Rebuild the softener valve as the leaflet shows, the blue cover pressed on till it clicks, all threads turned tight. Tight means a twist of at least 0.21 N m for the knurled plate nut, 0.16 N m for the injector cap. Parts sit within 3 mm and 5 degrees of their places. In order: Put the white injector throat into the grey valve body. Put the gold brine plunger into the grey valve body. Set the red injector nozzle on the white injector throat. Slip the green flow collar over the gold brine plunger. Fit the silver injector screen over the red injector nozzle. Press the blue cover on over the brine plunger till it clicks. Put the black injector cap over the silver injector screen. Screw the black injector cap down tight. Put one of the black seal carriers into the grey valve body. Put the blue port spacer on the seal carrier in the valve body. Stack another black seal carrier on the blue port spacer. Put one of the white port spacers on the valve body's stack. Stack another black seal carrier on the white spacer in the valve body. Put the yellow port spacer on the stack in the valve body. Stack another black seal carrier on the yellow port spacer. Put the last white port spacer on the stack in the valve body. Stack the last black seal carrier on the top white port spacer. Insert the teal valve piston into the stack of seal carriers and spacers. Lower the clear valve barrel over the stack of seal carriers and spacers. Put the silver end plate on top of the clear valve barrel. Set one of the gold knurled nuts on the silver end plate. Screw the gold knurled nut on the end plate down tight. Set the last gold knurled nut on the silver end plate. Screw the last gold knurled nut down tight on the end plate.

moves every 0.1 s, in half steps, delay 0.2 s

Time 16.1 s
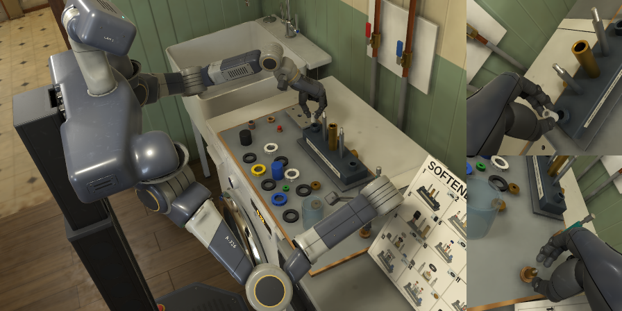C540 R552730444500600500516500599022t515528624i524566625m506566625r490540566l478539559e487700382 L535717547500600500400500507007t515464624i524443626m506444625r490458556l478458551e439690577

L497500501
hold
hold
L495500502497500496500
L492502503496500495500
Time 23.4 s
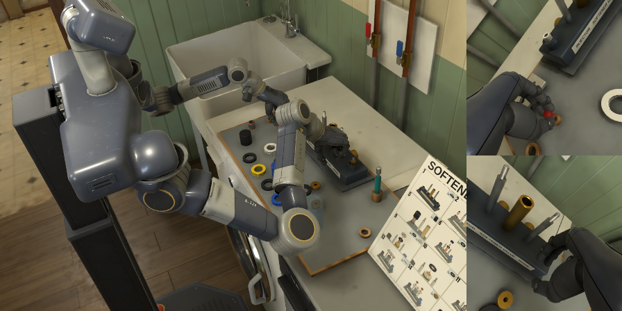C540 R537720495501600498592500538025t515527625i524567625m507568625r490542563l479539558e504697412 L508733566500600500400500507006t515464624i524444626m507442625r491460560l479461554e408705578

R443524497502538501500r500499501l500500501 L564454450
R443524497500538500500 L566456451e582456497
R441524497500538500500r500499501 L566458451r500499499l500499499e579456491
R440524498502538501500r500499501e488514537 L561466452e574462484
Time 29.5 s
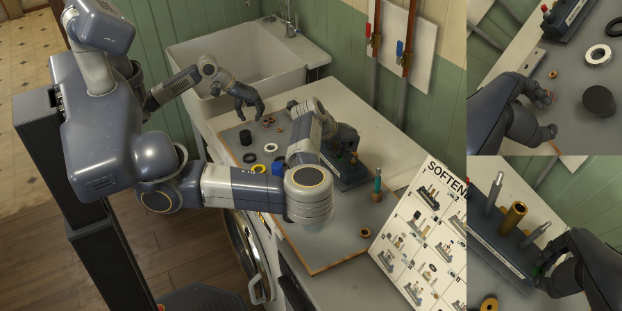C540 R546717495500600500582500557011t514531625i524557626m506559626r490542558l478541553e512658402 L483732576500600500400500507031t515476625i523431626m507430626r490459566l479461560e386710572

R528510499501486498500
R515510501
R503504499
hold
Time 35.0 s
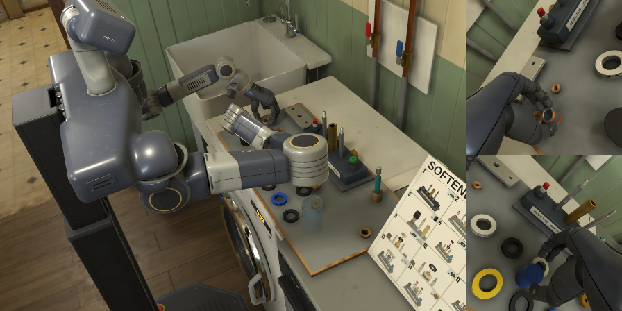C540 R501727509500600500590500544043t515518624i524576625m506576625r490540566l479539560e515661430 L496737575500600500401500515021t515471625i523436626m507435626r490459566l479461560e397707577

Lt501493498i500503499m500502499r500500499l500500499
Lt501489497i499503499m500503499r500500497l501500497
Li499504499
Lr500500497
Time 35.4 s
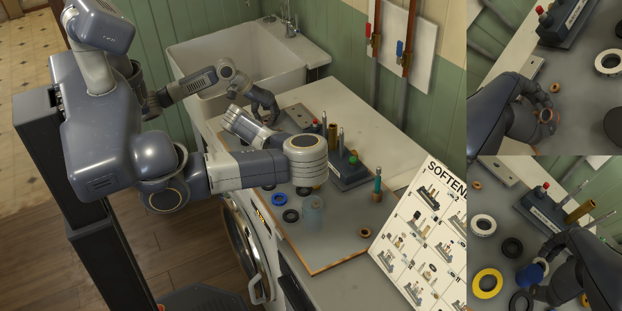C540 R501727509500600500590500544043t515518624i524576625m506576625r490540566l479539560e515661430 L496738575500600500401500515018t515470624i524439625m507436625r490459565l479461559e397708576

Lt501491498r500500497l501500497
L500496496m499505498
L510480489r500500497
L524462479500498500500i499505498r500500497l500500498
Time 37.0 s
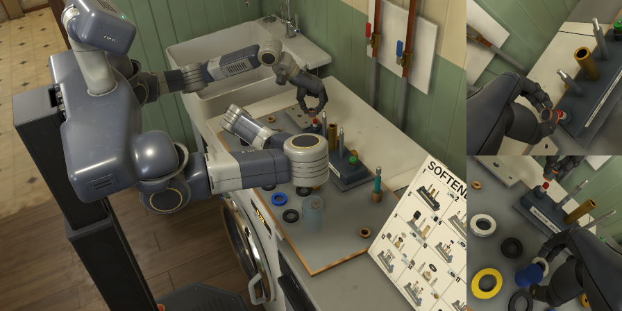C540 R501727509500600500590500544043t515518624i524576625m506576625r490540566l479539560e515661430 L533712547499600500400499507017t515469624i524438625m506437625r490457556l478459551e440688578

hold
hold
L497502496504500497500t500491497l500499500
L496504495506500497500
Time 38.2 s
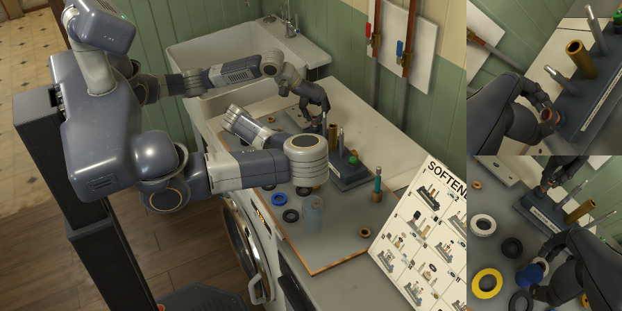C540 R501727509500600500590500544043t515518624i524576625m506576625r490540566l479539560e515661430 L535720546501600503400501507017t515469624i524438625m506437626r490457556l478458551e439691576

hold
hold
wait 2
R496514498 Lt500490498i499505499m501506498
R496528498t500505500i500496500m500496500 Lt500492498i499504499m500504498
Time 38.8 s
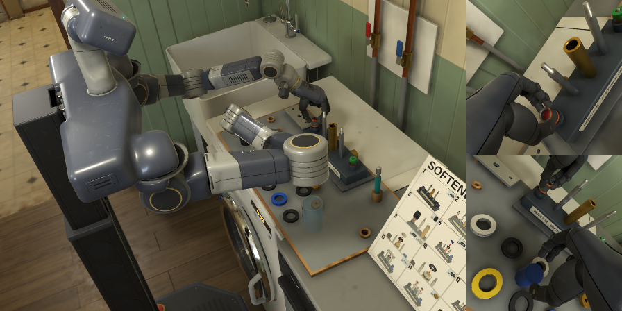C540 R501727509500600500590500544043t515518624i524576625m506576625r490540566l479539560e515661430 L535721546502600503400501507017t515469624i524438625m506437626r490457556l478458551e439692576

R496530498i500495500m500495500 L498500499t500497499i500501499m500501499e501494503
R496522498t500505500 Lt500501500i500499500m499499500
R496512498t500505500i500495500m500495500 L498500499t500502500i500498500m500498500
Ri500496500m500495500 L498496499t500503500i500497500m500497500
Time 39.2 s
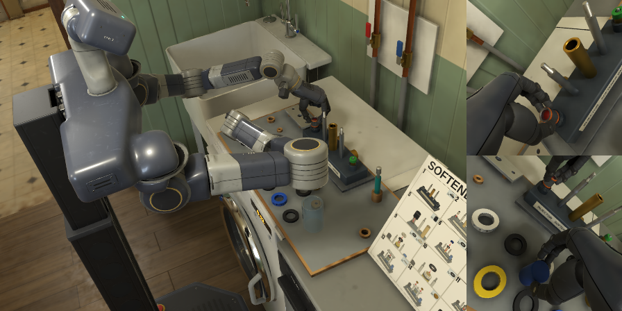C540 R501732509500600500590500544035t515522625i524572625m506572625r490540566l479539560e515664430 L535721546501600503400501507018t514470624i524438625m506436625r490457556l478458551e439692576

Rt500501500i500495500m500498500 L496476498t500503500i500496500m500496500
Rt500502499i499500500 L489456499500502500500t500503500i500496500r500500501l500500501
Rt500507498i499499499m500498499r500500499l500500499 L461462505500512500500t501511500i500488500m500490500r500500503l501502503
Rt501512497i499497499m500496498r500500497l500500497 L431484512500522500500i500489500m500490500r500501503l501502506
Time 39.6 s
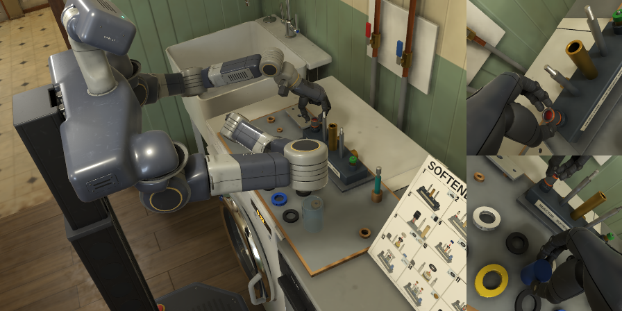C540 R500733509500600500590500544031t515523625i524568625m506569625r490540566l479539560e514665430 L535718546502600503400501507025t514473624i524434625m506432625r490457556l478458551e439691576

Rt501513497i500495499m500495498 L408504518499526502500r500502506l500501503e424524526
R498494499t501511498r500500497 L399518517499530502500t500504500r500501504l501502503e412530522
R501476498r500500497l501501498 L397524517499532502500i500499500r500499504l501501503e409536511
R509456496l501501498 L399526517498532504500r500500502l501501503e409536502
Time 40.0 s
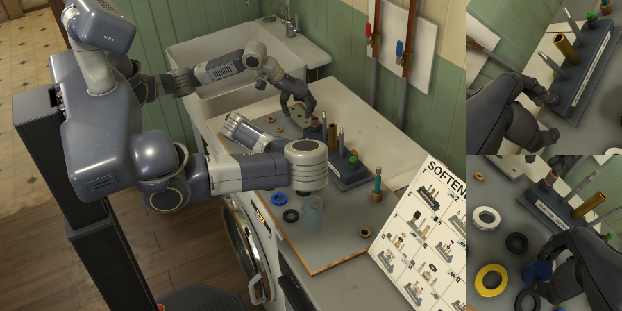C540 R500733509500600500590500544029t515525624i524569625m506570625r490540563l479539557e514665430 L519715549502600503403501523045t515483624i524423625m506422625r490459561l478460555e429693581

R535444489500494500500i499495499r500500497l501501498 L399526517498530504500r500500502e410532496
R561442482500488500500r500500497l500500498e503456437 L398526515499530502500l500500502e409530489
R580446476500486500500e499460428 L398524515498532504500r500501501
R587452475500484500500r500501497l500500498e495470427 L402524515498530504500r500501501
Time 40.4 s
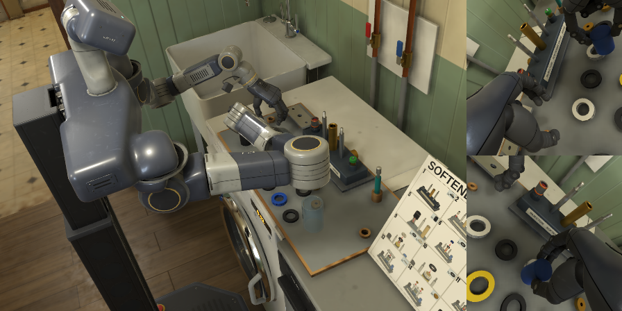C540 R506724508500600500588500547029t515525624i524569625m506570625r490540560l479540555e515660427 L497721553501600501410501544047t515484624i524423625m506422625r490459564l479461559e408700582

R590456474502482501500e491480430 L424526512499524502500r500501501
R589456476502482501500e489480443 L449526507499516502500
R589456476501484498500r499501499l500501499 L474518502499508502500r500500501
R589458476501484498500
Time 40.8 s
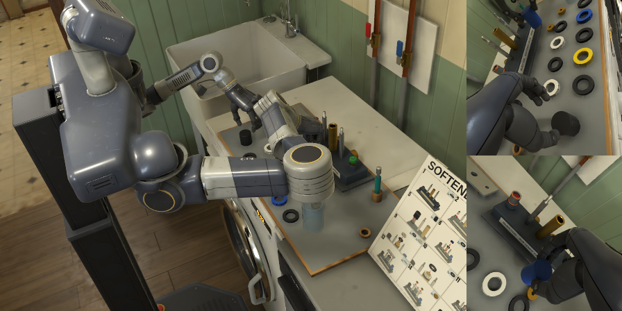C540 R525713503500600500582500558029t515525624i524569625m506570625r490541557l479540552e514653411 L479726556501600500421501561047t515484624i524423625m506422625r490460565l479461560e391706577

R589456476500484500500
R585460474500484500500r500502499l500501499e496500482
R572480479501484498500e498508490
R557504482501488498500e501516498
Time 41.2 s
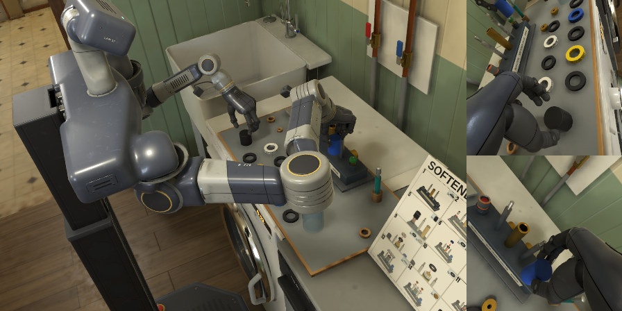C540 R542705499500600500575500566029t515525624i524569625m506570625r490541556l478541552e512651403 L477728556501600500422500562047t515484624i524423625m506422625r490460566l479461560e388707576

R532526490
R509536496
R497526501
hold
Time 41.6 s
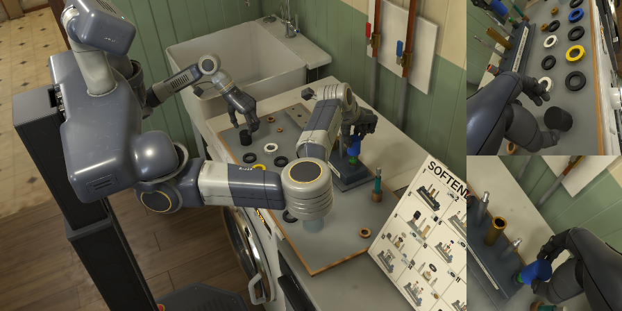C540 R555706495500600501570500572029t515525624i524569625m506570625r490543556l478542551e512653401 L478728556500600500422500562047t515484624i524423625m506422625r490460566l479461560e388707576

hold
R496498498
hold
R497502496
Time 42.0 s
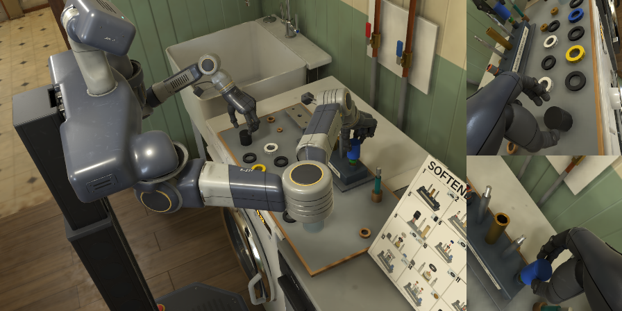C540 R555709496500600500570500572029t515525624i524569625m506570625r490543556l478542551e512655401 L477728556500600500422500562047t515484624i524423625m506422625r490460566l479461560e388707576

R495506497501498498500
R496512498
R498516499
R498526499
R498532499
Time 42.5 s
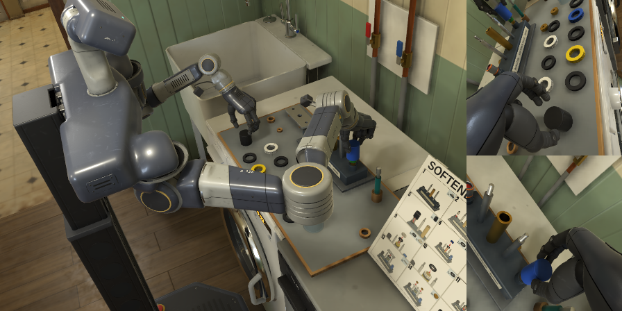C540 R554710495501600501569499572029t515525624i524569625m506570625r490543556l478542551e512656400 L477728556500600500422500562047t515484624i524423625m506422625r490460566l479461560e388707576

R499526497e501510503
R498518499
R496520498
R496524498
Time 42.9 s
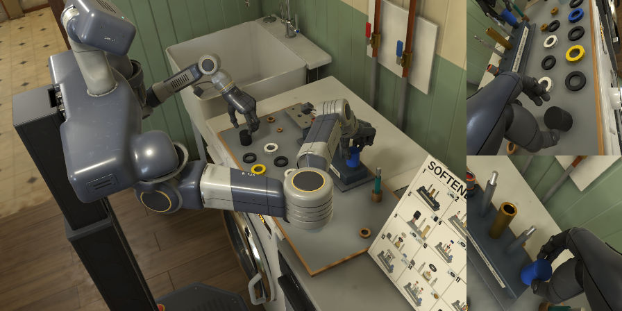C540 R555716495501600501569499572029t515525624i524569625m506570625r490543556l478542551e512659401 L478728556500600500422500562047t515484624i524423625m506422625r490460566l479461560e388707576

R499516497
R499506497
hold
hold
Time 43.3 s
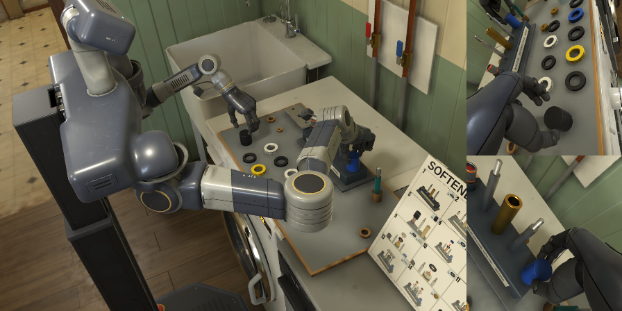C540 R554721495501600501569499572029t515525624i524569625m506570625r490543556l478542551e512661401 L477728556500600500422500562047t515484624i524423625m506422625r490460566l479461560e388707576

hold
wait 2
R496498498
hold
hold
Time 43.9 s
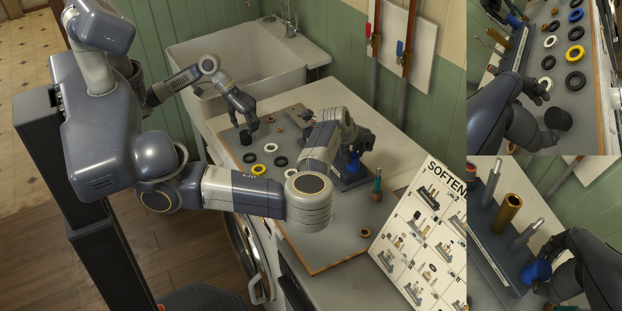C540 R554721495501600501569499572029t515525624i524569625m506570625r490543556l478542551e512662401 L477728556500600500422500562047t515484624i524423625m506422625r490460566l479461560e388707576

hold
R498500499t501520494i499490497m499489496r500500501l501499501
R498504499t502533488i498483495m499483494
R496508498t504539483i498480493m499480492
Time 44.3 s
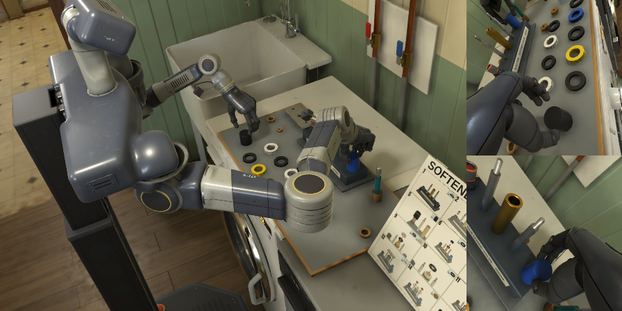C540 R554721495501600501569499572029t515525624i524569625m506570625r490543556l478542551e512662401 L477728556500600500422500562047t515484624i524423625m506422625r490460566l479461560e388707576

R497512496i497480493
R497516496i497480493m500480492r500500499l500501499
R499522497
R499526497
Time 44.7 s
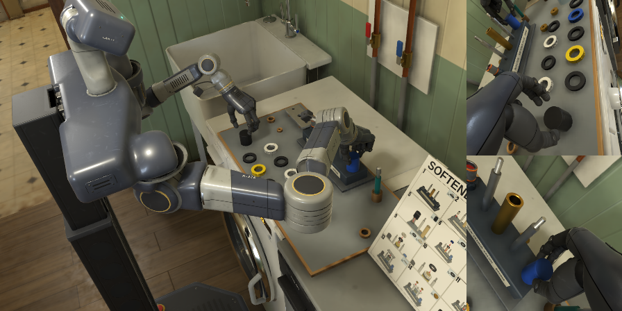C540 R554721495502600501569498572026t514527624i524568625m505569625r490543557l479541552e512662401 L477728556501600500422500562047t515484624i524423625m506422625r490460566l479461560e388707576

R497530496t505539482
R497532496
hold
R497528496
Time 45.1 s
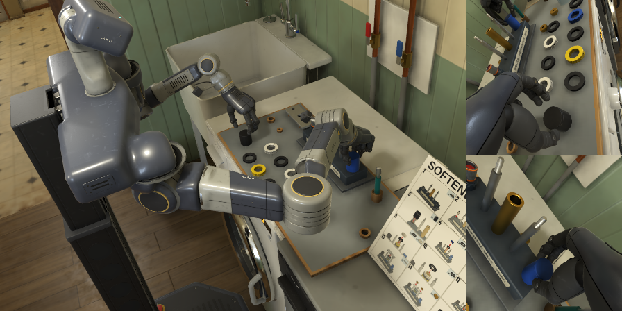C540 R554722496502600502569497572026t514527624i525568625m506569624r490543556l478542551e512663401 L477728556501600500422500562047t515484624i524423625m506422625r490460566l479461560e388707576

hold
R497526496t505536485i497482495m500482494
R497518496t504529490i497486497m500486496e501498503
R497508496t503521494i498491498m500490497
R497498496t502515496i498493498m500492498
R497490496t502512498i499495499m500494499
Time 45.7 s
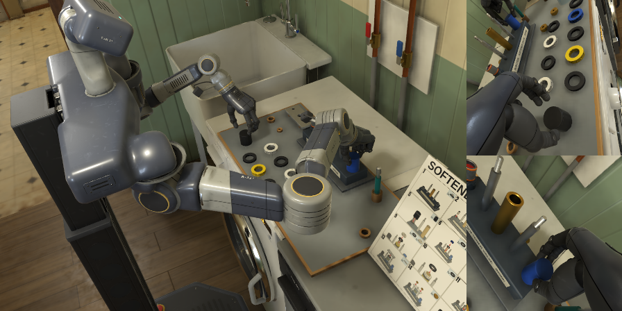C540 R554722495502600502569498572026t514527624i524568625m506569625r490543556l478542551e512662401 L477728556501600500422500562047t515484624i524423625m506422625r490460566l479461560e388707576

R496490498t501510498i499496499m500495499
Rt501508499i499497500m500496499
Rt501507499
Rt501506499m500496499r500500501l500499501
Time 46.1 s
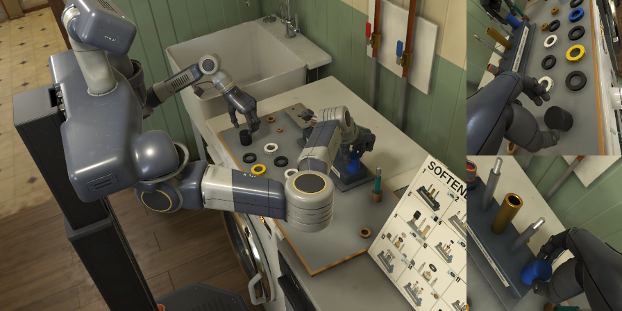C540 R555721495501600501569499572028t515525624i524569625m506570625r490543556l478542551e512661401 L478728556500600500422500562047t515484624i524423625m506422625r490460566l479461560e388707576

Rt500504499i500497499m500497499 L496502498
R496494498t500501500i500499500m500499500l500500501 L496518498
R497492496t500499500i500501500m500501500r500500499l500501499 L496532500t500496500i500504500m501504500
Rt500498500i500502500m500502500 L497532501t500495500i500505500m501505500
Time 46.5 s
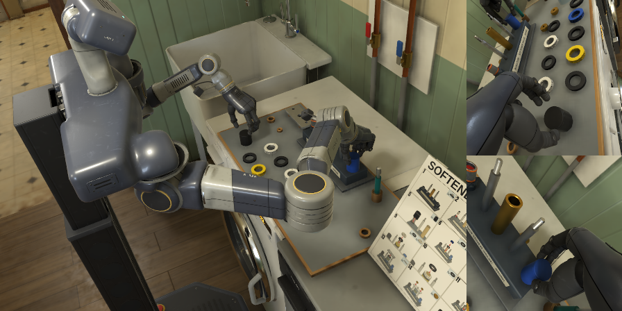C540 R554721495501600501569499572029t515525625i524569626m506571626r490543557l478541551e512661401 L477728556500600500422500562047t515484624i524423625m506422625r490460566l479461560e388707575

R496492498t500497500i500503500m500503500 L498524499t500495500m500505500
R498476499t500496500i500504500m500504500 L498514499t500496500i500505500m500505500
R498454499t500496500r500499502l500500501 Lt500496500i500505500m500505500
R498426499t500491499i499507499m500507499r500498506l501497503e500462500 Lt500501500i500505500m500500499
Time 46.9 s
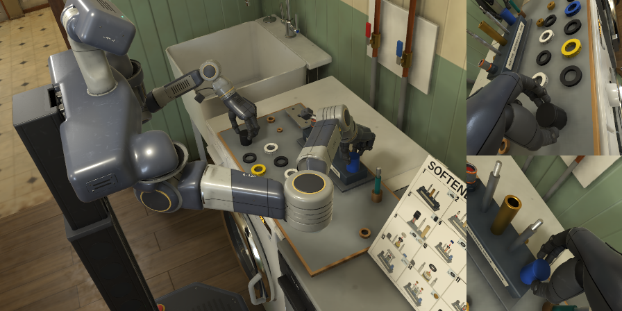C540 R554719495501600501569499572034t514523625i524572626m506573626r490543556l478542551e512661401 L477735556500600500422500562039t515480624i524427625m507426625r490460566l479461560e387710572

R493410501t501493500m500504499r500499505l501497505e499450502 Lt500497499i500500499m500501499l500500499e504498505
R473418513500498500500r500499503l501499504e500456509 Lt501491499i500501500m500503499r500500498l500500498
R449440530500492500500i500501500r500500502l500500502e501466516 Lt501486498i499503499m500506499r500500497l501500497
R429476542500488500500r500500502l500500502 Lt501488498
